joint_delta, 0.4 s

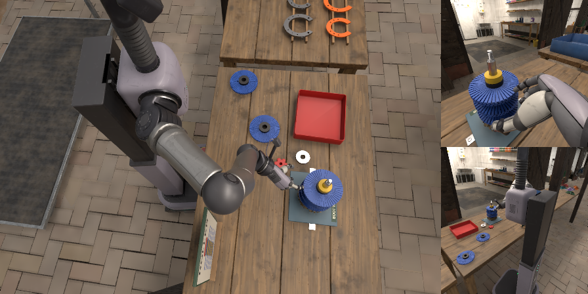R joints 121 50 15 131 12 74 21, 473 -249 192, 71 23 -67, 30 -95 0, 44, tips 13 1 105, 12 77 106, 5 37 62, -9 34 55. Torso joints 845. Base. Camera 282 -510 1141, -6 38 -92, 100 -3 -8

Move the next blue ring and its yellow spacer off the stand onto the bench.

R489473533364595427474500t500500500i500500500m500500500r500500499 B500500500
